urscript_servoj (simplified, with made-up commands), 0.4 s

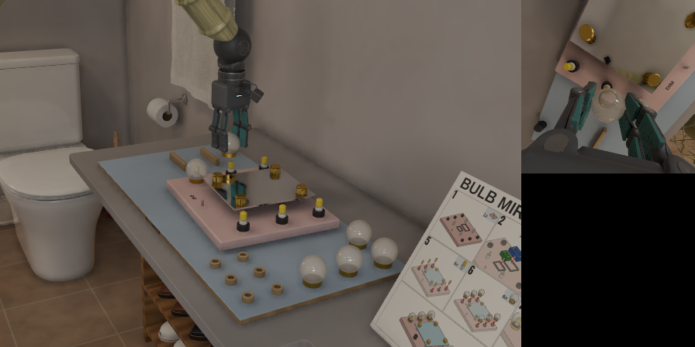R joints 137 -3 0 96 3 -42 88, 795 -196 129, -1 0 -100, -100 -2 1, 49. Torso joints 567. Camera -125 -1363 652, 61 70 -38, 76 -65 4
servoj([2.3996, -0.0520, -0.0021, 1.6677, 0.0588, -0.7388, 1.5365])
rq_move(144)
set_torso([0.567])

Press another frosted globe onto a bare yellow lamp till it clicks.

servoj([2.3556, -0.0571, -0.0129, 1.6605, 0.0688, -0.6982, 1.5466])
rq_move(163)
